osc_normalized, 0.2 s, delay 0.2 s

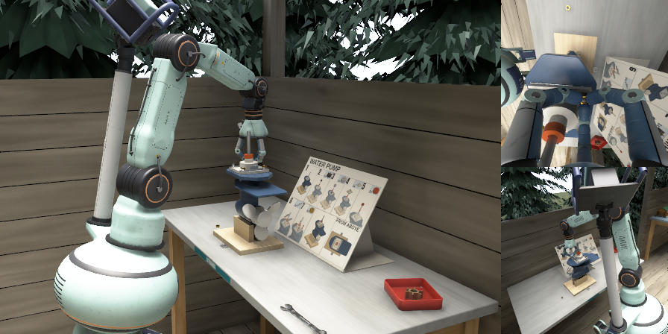R 382 132 986, 0 -1 -100, 89 -46 0, 8, tips 0 -12 131, 10 6 131, -10 6 131. Base. Camera -430 -1376 1313, 46 87 -20, 88 -47 0

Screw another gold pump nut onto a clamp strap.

[0.000, 0.000, 0.000, 0.000, 0.000, 0.000, 0.76, 0.000, -0.020, -0.001, 0.009, 0.006, 0.000, -0.010, 0.005, -0.001, 0.000, 0.000, 0.000]
